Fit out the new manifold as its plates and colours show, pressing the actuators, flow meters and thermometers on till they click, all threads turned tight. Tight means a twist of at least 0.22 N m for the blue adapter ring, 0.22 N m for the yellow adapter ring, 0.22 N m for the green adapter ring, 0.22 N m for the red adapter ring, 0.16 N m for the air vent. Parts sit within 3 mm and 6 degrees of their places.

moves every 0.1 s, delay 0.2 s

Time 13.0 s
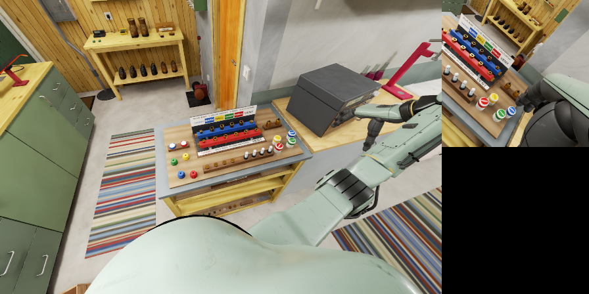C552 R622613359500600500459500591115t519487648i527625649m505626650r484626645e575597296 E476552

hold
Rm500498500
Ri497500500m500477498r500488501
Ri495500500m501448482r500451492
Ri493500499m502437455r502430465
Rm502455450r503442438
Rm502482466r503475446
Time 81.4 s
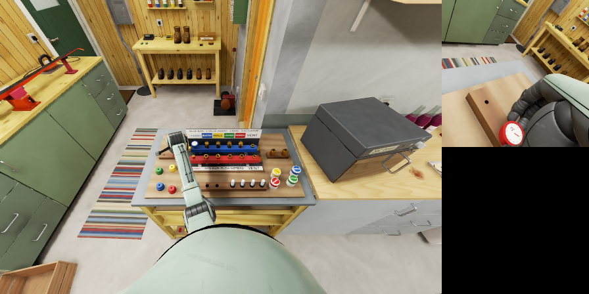C549 R430685406499600503456497590034t520530649i530584650m508581650r487548573e478648301 E507549

R504480498t500510498i500497500m500494498r500501497
R510479495t500508498i500498500m500495498r500501497
R519478492
R530478487r500501498
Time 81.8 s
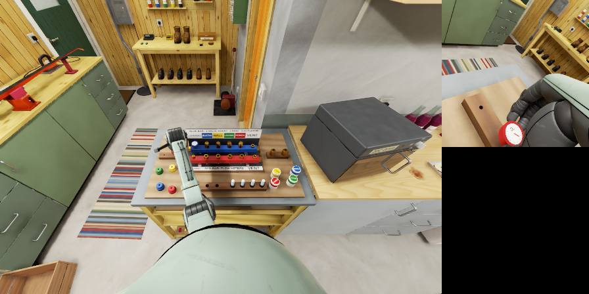C549 R432676405499600503456497590033t519529649i531582650m508581650r487550569e478647302 E507549

R537479484t500510498i499497499m500494498r500502499
R539479483499501499500t500511498i499496499m500493498
R537483483t500512498
R534488485
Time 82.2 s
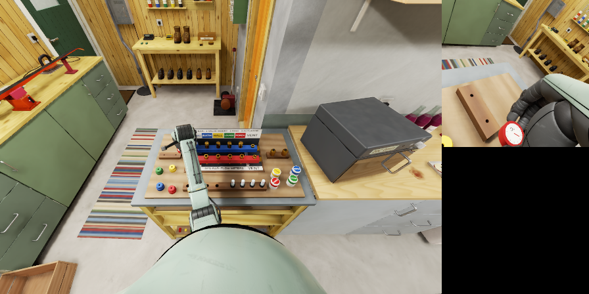C549 R446667398499600503457497590033t519529648i531582650m508581650r487552568e484651298 E507549

R528492487
R520494491499501500500
R512497495
R505499498t501509498i500497499m499494498
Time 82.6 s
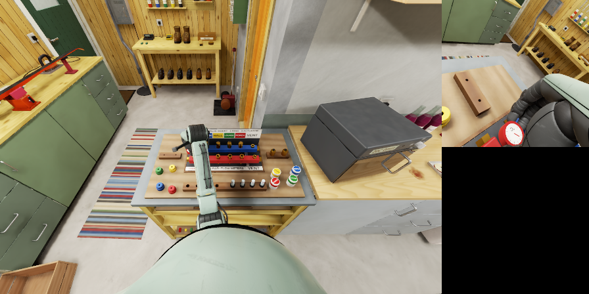C549 R458662393499600503457497590033t519530649i531582650m508581650r487552568e489653295 E507549

Rt501507498i500498499
hold
hold
R500505499501500500500m500495499
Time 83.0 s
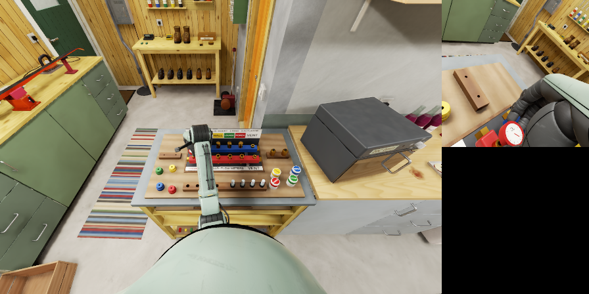C549 R460662392499600502458497591033t519529648i531582649m508581650r487552568e490653295 E507549

R501510499502500500500
R500510499
R500507499
R500506500
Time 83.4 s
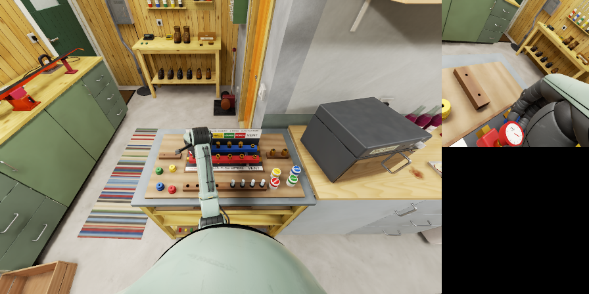C549 R460665392499600504458496591033t519529648i531582649m508581650r487552568e490654292 E507549

R500505500
R500503500
hold
hold
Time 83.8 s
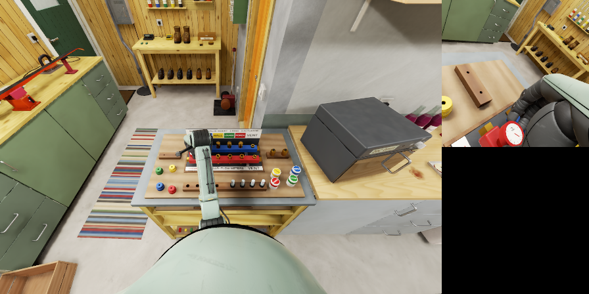C549 R460667392499600504458496590033t519529648i531582649m508581650r487552568e491655291 E507549

R500503500t500514498i499495500m500492497r500499501
R500506500t501521495i499492498m500489495
R500508500t502524494i499490498m500487495
R500510500t502527492i499489497m500486495r500500499
R500513500t503530490i498488497m499485494
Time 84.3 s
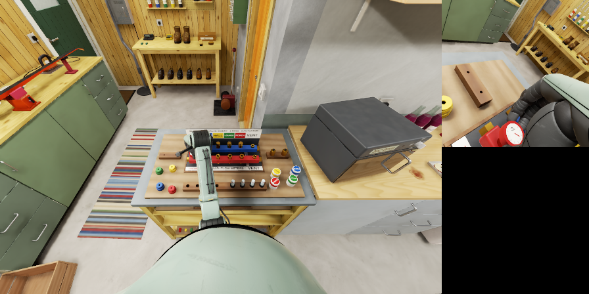C549 R460668392499600504458496590032t519530648i531581649m508580649r487551568e491655291 E507549

R500514500499500500500
R500517500498500500500
R500520500497500500500m500486495
hold
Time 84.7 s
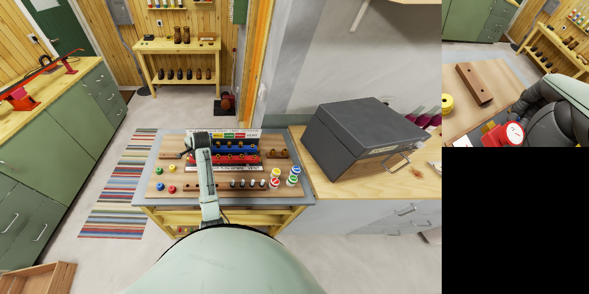C549 R459670393498600505458495590031t519530648i530581649m508580649r487551567e491656291 E507549

R500516500
R500516500
hold
R500515500
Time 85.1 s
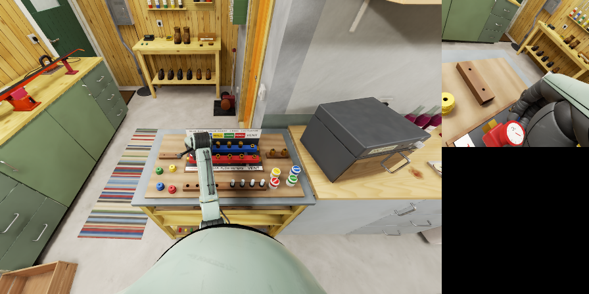C549 R459671393498600504458496591031t519530648i530580649m508580648r487551567e491656291 E507549

R500511500499499499500
R499507500
R500502500500500500500
R500498500
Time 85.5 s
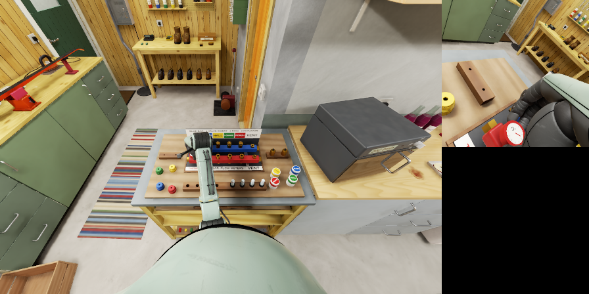C549 R460671392499600504457496590031t519530648i530581649m508580649r487551567e491656291 E507549

R500498500
R500498500
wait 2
R500499500t502515497i499493499m500492498
R500500500t500501500i500499500m500499500
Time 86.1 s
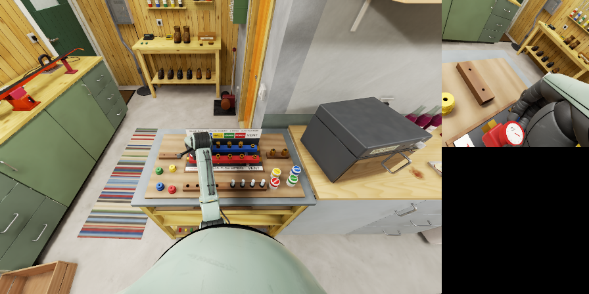C549 R460670392498600504457496590034t519528648i530582650m508581650r487551567e491656290 E507549

Rt500499500i500501500m500501500
hold
R500499500i500501500m500501500
R500497500t500500499i500501500m500501500
R500491500t500496500i500505500m500505500r500500501
R499485499500501500500t500492500i500509500m500509500r500498506
R492484493500506500500i500507500r500499506
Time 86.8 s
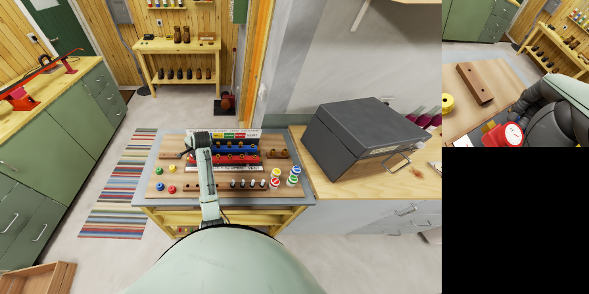C549 R460668392498600504457496590038t519527648i530584650m508584650r487551568e491655291 E507549

R484487486500511500500t500496501r500499507
R476495478499516500500r500499506
R471503473499520500500r500499505
R468510472499522500500t501501500r500499503
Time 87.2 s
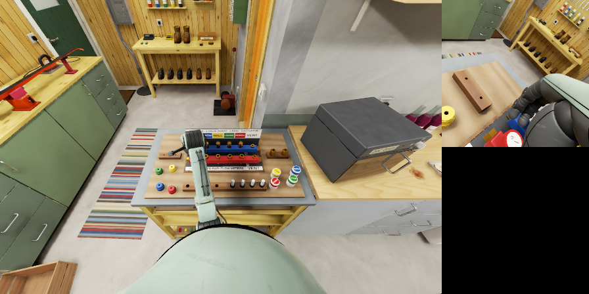C549 R453663386499600504472496596052t519520649i530591650m508591650r487549576e487656288 E507549

R468515472499523500500
R468517471498523500500r500500501
R467518470498523500500
R466518470499523500500
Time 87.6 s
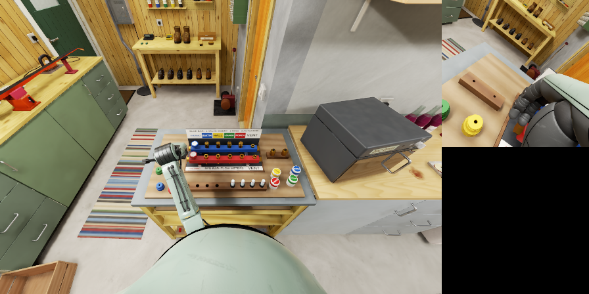C549 R440669373500600503507497600052t519521649i530591650m508591650r487548579e480658279 E507549

R466519470499524500500
R468517472498522500500
R473515476498519500500
R480511482499515500500
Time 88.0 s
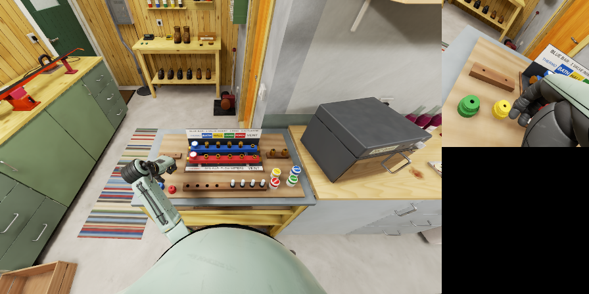C549 R425677360500600501541499591052t520521649i530591650m508591650r487549580e471657275 E507549

R486508487499510500500
R493504494499505500500
hold
R500499500
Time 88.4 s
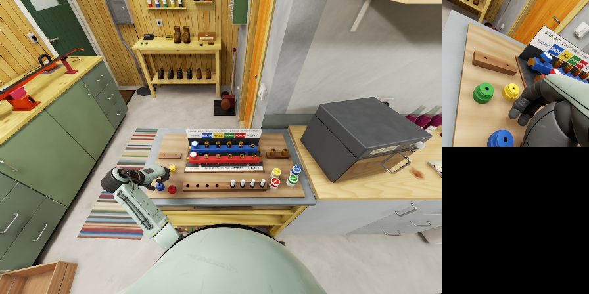C549 R418681354501600501556499583052t520521649i530591650m508591650r487549580e466656275 E507549

hold
hold
hold
R500507500t500503500i500497500m500497500
R500514500t500505500i500496500m500495500
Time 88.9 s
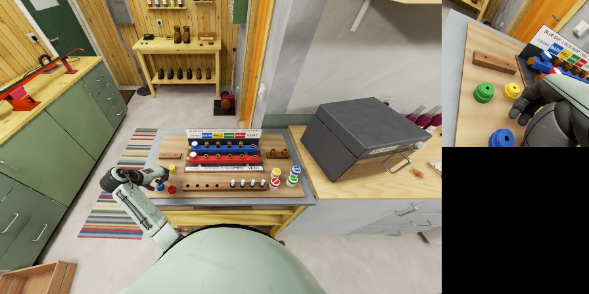C549 R418680354501600500556499583052t520521649i530591650m508591650r487549580e465656275 E507549

R500517500t500505500i500496500m500495500
R500516501t500504500i500496500m500495500
R500513500t500504500i500496500m500495500
R500509500500500501500t500504500i500496500m500495500
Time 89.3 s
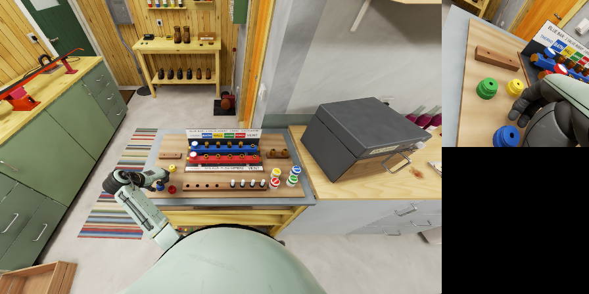C549 R418686354501600500556500583042t520525649i530587650m508586650r487549580e467657274 E507549

R501504500t500504500i500496500m500495500
R501501500t500501500i500496500m500501500
Rt499500500i500496500m500501500
Rt499500500i500496500
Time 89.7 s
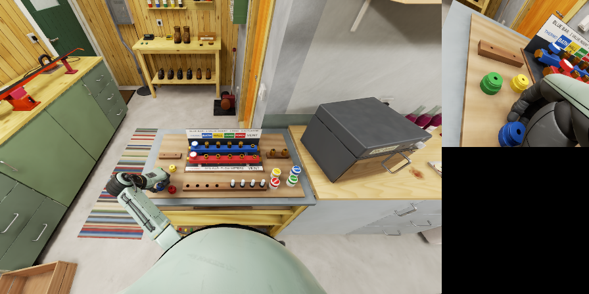C549 R418689355500600500556500583035t520528649i530582650m508581650r487549580e468657274 E507549

R500496500t500506499i500499500m500497499r500500499
R501489501t501512498i500497499m500494499r500500497
R506481506500501500500t501514497m500494498r500500496
R514477513500503499500t501510498i499496499m500495499
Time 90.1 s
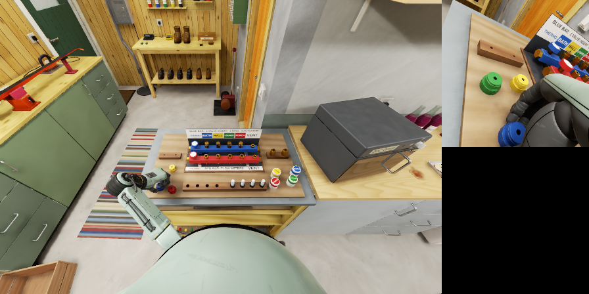C549 R418688355500600500556500583033t519529649i531580650m508582650r487549579e467657274 E507549

R523476522500504500500t501510498i499495499m500494498r500500497
R529477529500505500500i499494499r500500497
R533477533500506500500r500500497
R534476533500507500500t501511497m499493498r500501497
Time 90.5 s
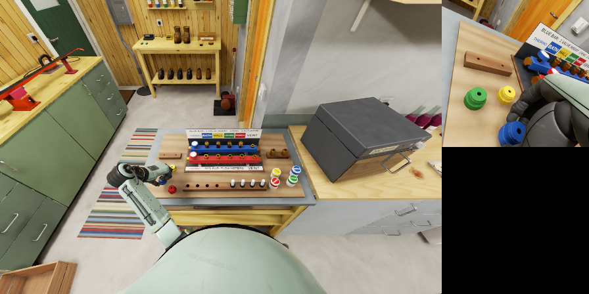C549 R426678362500600500559500580032t520530649i531581650m508581650r487549575e467655280 E507549

R534476533500507499500t501512497r500501497
R534476533500506499500t501513497i499494498r500501497
R534478533500506499500r500501497
R535482534501507500500t501514497i499493498m500493498
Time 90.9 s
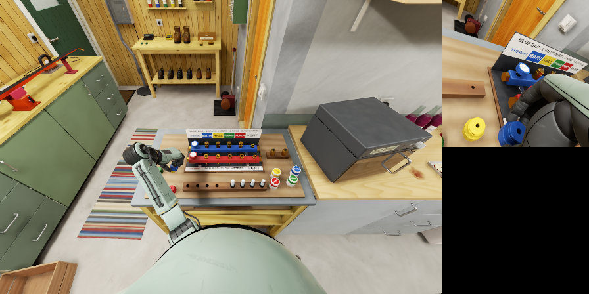C549 R441668376500600499567501574031t520530648i531580650m508581650r487550571e468650291 E507549

R537487536501507500500r500501498
R538492536501507499500r500501499
R537495536501507499500
R536496536501507500500
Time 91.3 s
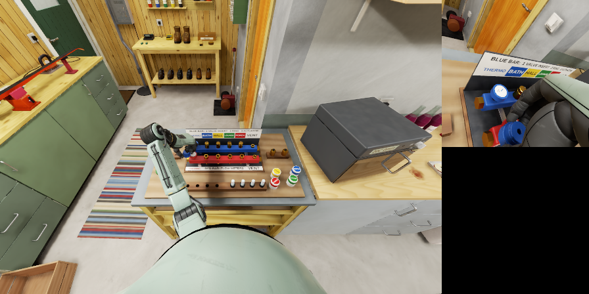C549 R457661392500600499574501567031t520530648i531580650m508581650r487551568e472645303 E507549

R533499533500506500500
R529503528501505500500
R521505521501504500500
R513505514501503500500
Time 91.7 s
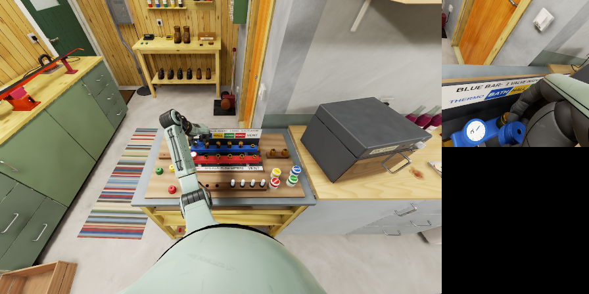C549 R472660407500600499581501559031t520530648i531580650m508581650r487551567e476638313 E507549

R506504506
hold
hold
hold
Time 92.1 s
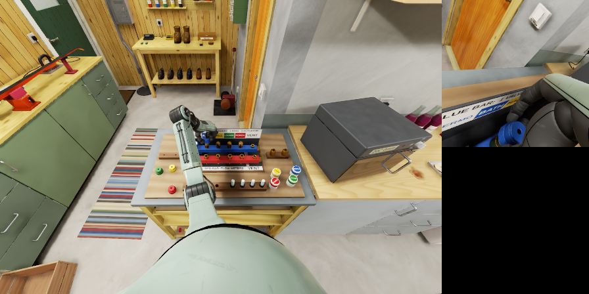C549 R477662412500600499583501556031t520530648i531580650m508581650r487551567e478637315 E507549

R499503500
R499506500
R499508500
R500509500
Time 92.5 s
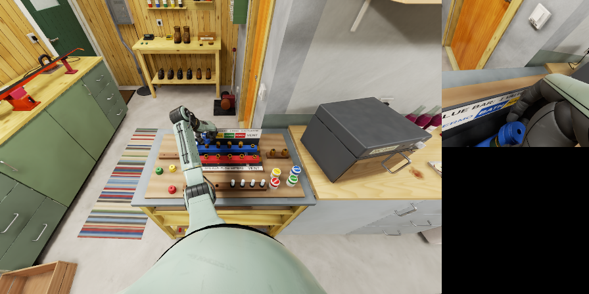C549 R477663412500600500583500556031t520530648i531580650m508581650r487551567e478637315 E507549

R500511500
R500511500
R500509500
R500506500
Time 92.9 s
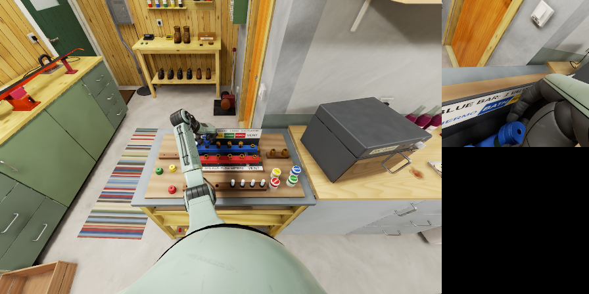C549 R477667412500600500583500556031t520530648i531580650m508581650r487551567e478638313 E507549

R500504500
R500503500
hold
hold
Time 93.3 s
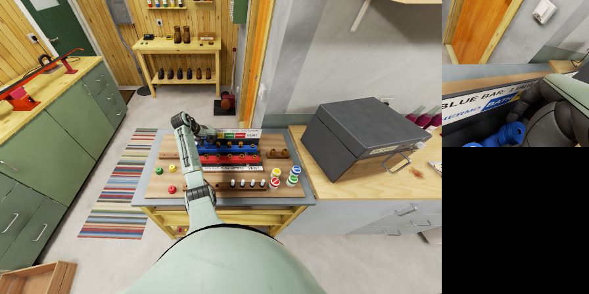C549 R477670412500600500583500556031t520530648i531580650m508581650r487551567e478639313 E507549

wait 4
R501499499
hold
hold
R500500500t500510498i499495499m500495498
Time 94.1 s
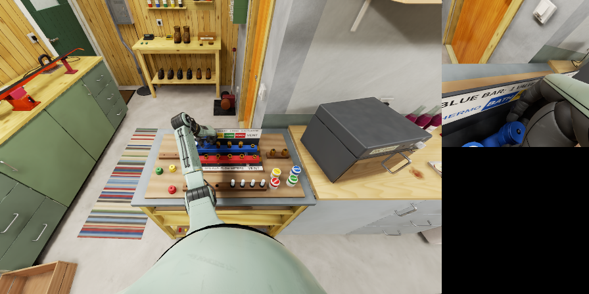C549 R477670412500600500583500556031t520530648i531580650m508581650r487551567e479639312 E507549

Rt500504500i500498500m500498500
Rt500499500i500501500m500501500
hold
R500499500i500501500m500501500
R500497500t500499500i500501500m500501500
R500490500t500497500i500503500m500503500
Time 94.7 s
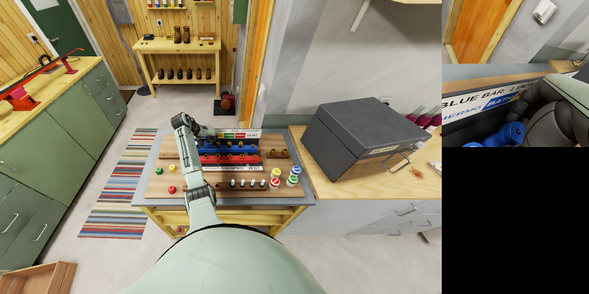C549 R477670412500600500583500556035t520528649i531581650m508582650r487551567e478639313 E507549

R500484500t500493500i500507500m500508500r500499503
R500484499t500493500i500509500m500509500r500497507
R499486499m500506500r500497508
R491487494r500499507
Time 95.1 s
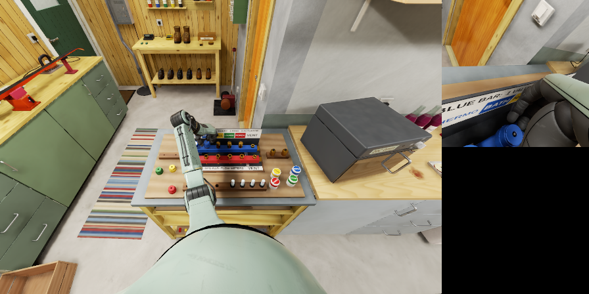C549 R477665412500600500583500556045t520523649i531587650m508588650r487551569e478638314 E507549

R481487488r500500505
R469492481
R461498476500499499500r500500502
R457503473t499500500
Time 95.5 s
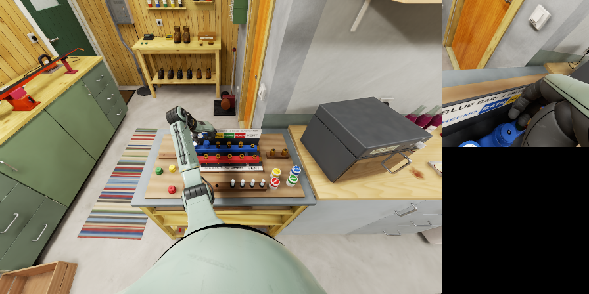C549 R471660408500600500583500556052t520520649i531592650m508592650r487548578e474638313 E507549

R456505472499499500500
R456507473
R457511473499499500500
R461521475
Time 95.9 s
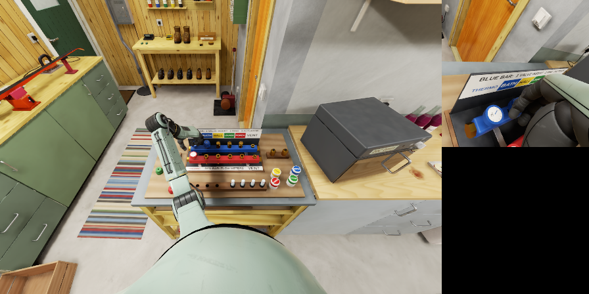C549 R452661396500600500582499558053t519520649i531592650m508592650r487548579e466640306 E507549

R466530479500499501500
R472532483500499501500
R478530486
R484523490
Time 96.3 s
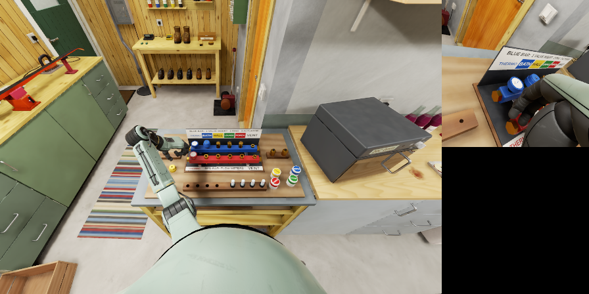C549 R436671386501600500581499559053t519520649i531592650m508592650r487548579e461643298 E507549

R489516493
R495508496
hold
hold
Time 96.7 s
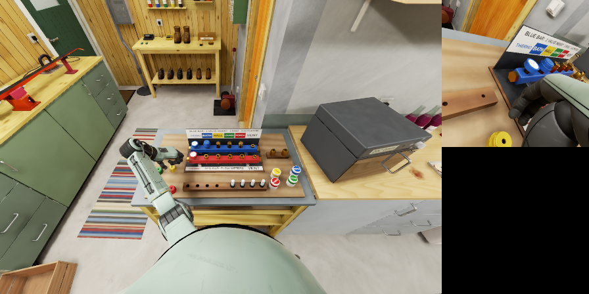C549 R429680382500600500581500559053t519520649i531592650m508592650r487548579e459644296 E507549

hold
R500506501t500502500i500498500m500498500
R500513501t500505500i500495500m500495500
R500517501t500505500m500495500
